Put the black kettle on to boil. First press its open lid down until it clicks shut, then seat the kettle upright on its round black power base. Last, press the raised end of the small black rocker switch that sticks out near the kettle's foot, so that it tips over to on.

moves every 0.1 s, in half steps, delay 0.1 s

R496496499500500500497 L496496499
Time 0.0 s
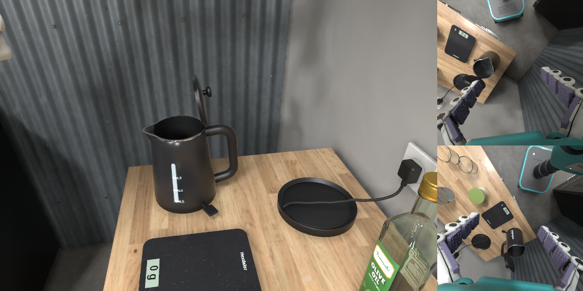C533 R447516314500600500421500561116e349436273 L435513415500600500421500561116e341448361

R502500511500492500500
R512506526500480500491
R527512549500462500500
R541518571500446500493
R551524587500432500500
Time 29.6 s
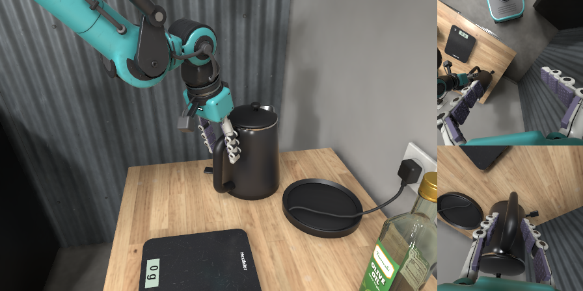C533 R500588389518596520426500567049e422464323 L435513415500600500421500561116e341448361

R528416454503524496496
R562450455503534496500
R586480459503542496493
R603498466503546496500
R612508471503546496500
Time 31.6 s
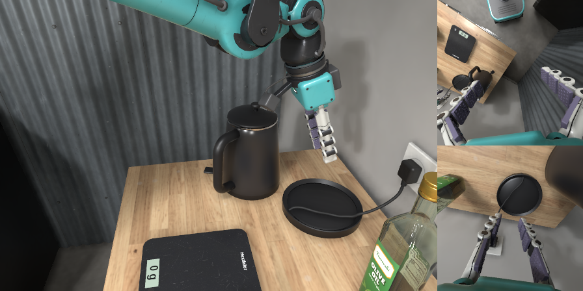C533 R550582374532595504487500599038e441488322 L435514415500600500421500561116e341448360

R496542499e504556503 L496544499e507550505
R496556499e506566503 L496558499e507556505
R498556500e506568503 L496558499e507558505
R496552499e504566503 L496552499e507558505
R496550499e504566503 L496550499e507560505
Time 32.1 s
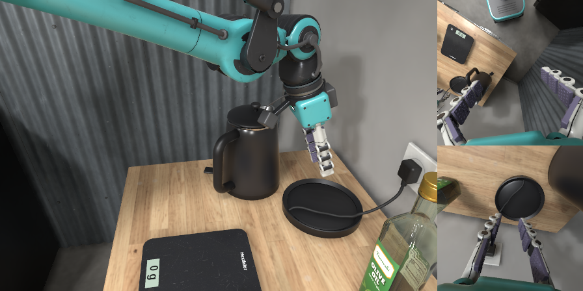C533 R550593374532595504487500599038e441499322 L435524415500600500421500561116e341458360

R496548499e504564503 L496550499e507560505
R496548499e504564503 L496548499e507558505
R498548500e504564503 L496548499e507558505
R498546500e504562503 L496546499e507558505
R496546499e504562503 L496548499e507558505
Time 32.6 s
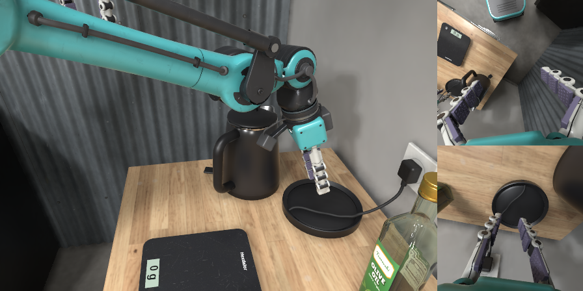C533 R550604374532595504487500599038e441510322 L435535415500600500421500561116e341469360

R496542499e502560502 L496544499e507558505
R496534499e500556502 L496536499e507558505
Le507542505
hold
hold
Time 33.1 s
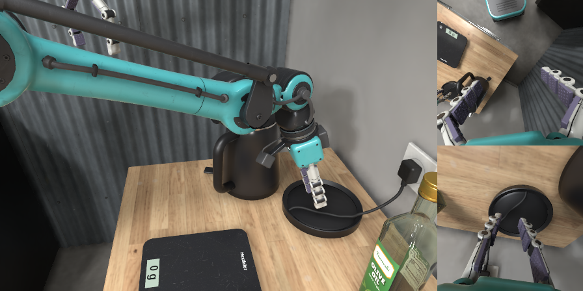C533 R550612374532595504487500599038e441518322 L435543415500600500421500561116e341478360

hold
hold
hold
R506510499500508498496
R515522496500518498492
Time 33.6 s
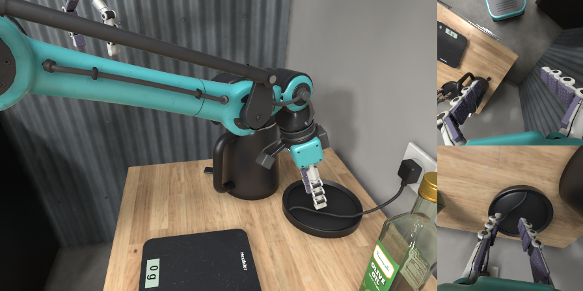C533 R550612374532595504488500599038e441518322 L435543415500600500421500561116e341478360

R523536496500526498500
R527542496500528498500
R523542498500524498500
R515536496500520498500
R507530497
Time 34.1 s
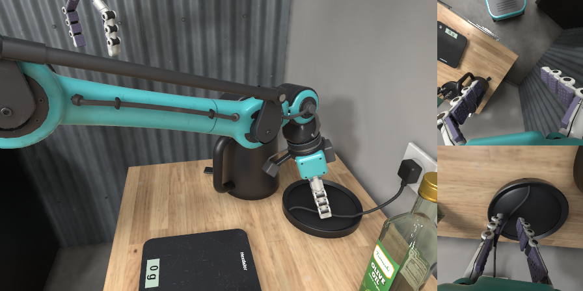C533 R555621373533594498506500600030e444531324 L435543415500600500421500561116e341478360

R500524498
R498514500
R498506500
R498506500500500500490
R498506500500500500490
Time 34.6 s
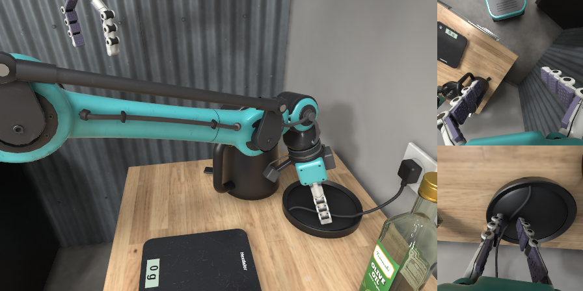C533 R556623373534594497508500600030e445534324 L434543414500600500421500561116e341478361

R498506500500500500490
R498506500500500500490
R500506500500500500490
R500506500500500500492
R500504500500500500493
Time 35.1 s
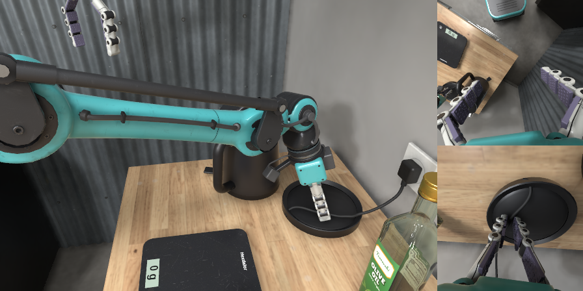C533 R555624373534594497508500600007e445534324 L434543415500600500421500561116e341478361

hold
hold
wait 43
R497488493
R494474489
R491458482
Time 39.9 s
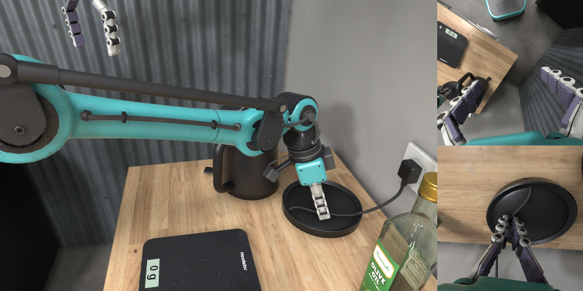C533 R555623373534594497508500600006e445532324 L435544415500600500421500561116e341478361

R486450475
R483456467500498498500
R484468461500496500500
R485482455500494500500
R485490453500494500500
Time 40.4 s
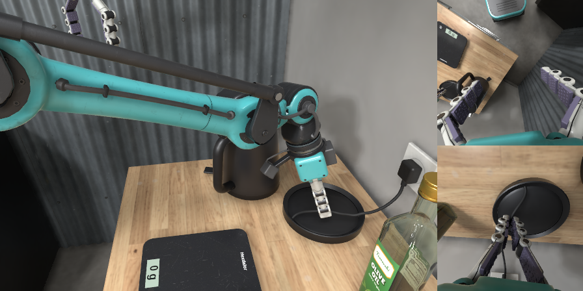C533 R553616366534594498507500600006e443521320 L435543415500600500421500561116e341478360

R486496451500494500490
R485498453500494500500
R487498468
hold
R495496493
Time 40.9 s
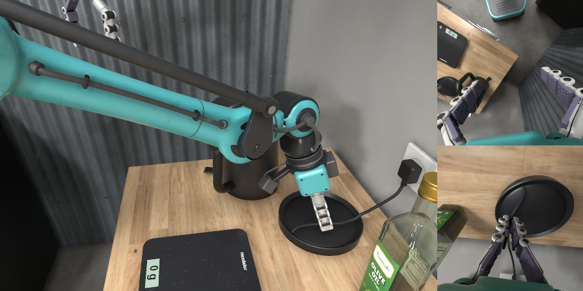C533 R551616358535594500503499600005e442514316 L435543415500600500421500561116e341478361

hold
hold
hold
hold
hold
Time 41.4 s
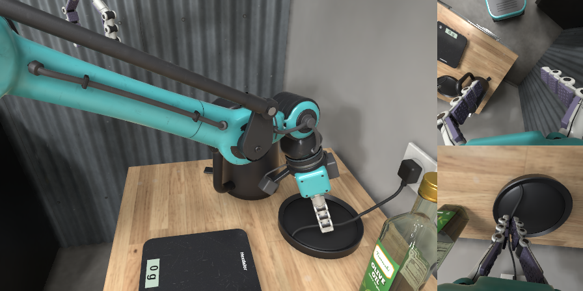C533 R551616358535594499503500600005e442514316 L435543415500600500421500561116e341478360

hold
R496496512
R496498526500502502500
R498500536
R500500540500504500500
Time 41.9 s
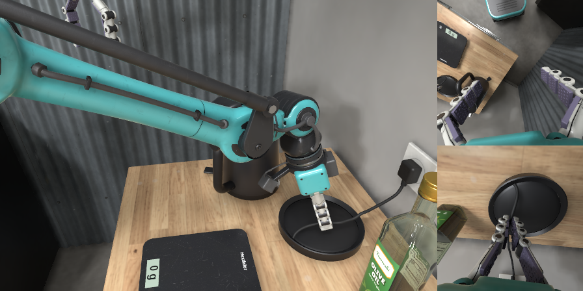C533 R551617361534594499503500600005e442516318 L435543414500600500421500561116e341478360

R499500542
R499498542500504500500
R500500540
R500502538
R500506536500502498500
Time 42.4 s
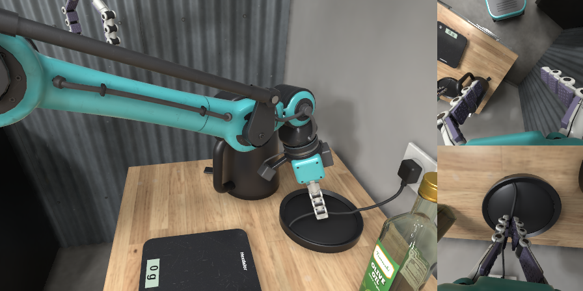C533 R552618369533594498506500600005e443523322 L435543415500600500421500561116e341478360

R501508533
R502514527
R501516520
R500512514
hold
